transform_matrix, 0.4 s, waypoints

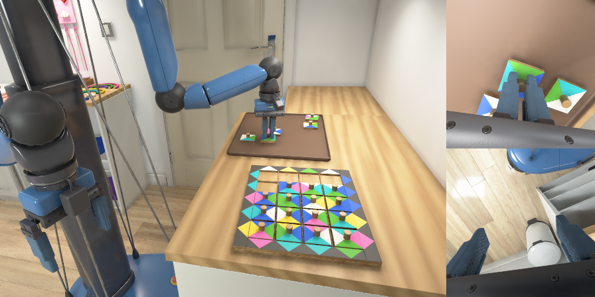R 258 -239 84, 0 0 -100, 0 100 0, 94. L 347 430 28, -1 -1 -100, -87 -49 1, 12. Base. Camera 672 -436 430, -46 77 -44, 87 48 -5
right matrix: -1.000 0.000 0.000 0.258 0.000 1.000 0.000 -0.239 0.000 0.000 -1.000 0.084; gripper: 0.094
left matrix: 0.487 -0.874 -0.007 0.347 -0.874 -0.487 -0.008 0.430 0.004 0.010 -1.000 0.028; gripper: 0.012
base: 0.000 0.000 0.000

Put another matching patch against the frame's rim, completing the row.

left matrix: 0.396 -0.918 -0.005 0.351 -0.918 -0.396 -0.006 0.422 0.004 0.007 -1.000 0.062; gripper: 0.007
